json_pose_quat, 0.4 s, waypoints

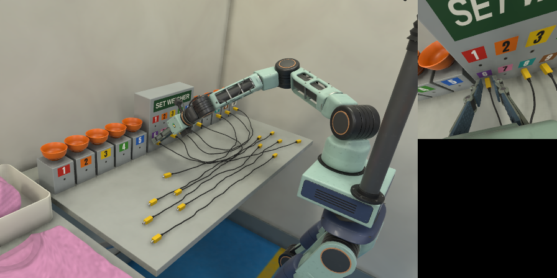R 719 99 889, 71 1 -71, 0 -100 -1, 28. Camera -142 1078 1518, 49 -76 -42, -81 -58 11
{"arm": {"position": [0.719, 0.099, 0.889], "rotation": [0.006, -0.924, 0.000, -0.383], "gripper": 0.028}}

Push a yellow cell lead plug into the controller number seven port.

{"arm": {"position": [0.702, 0.107, 0.906], "rotation": [0.006, -0.924, -0.005, -0.383]}}
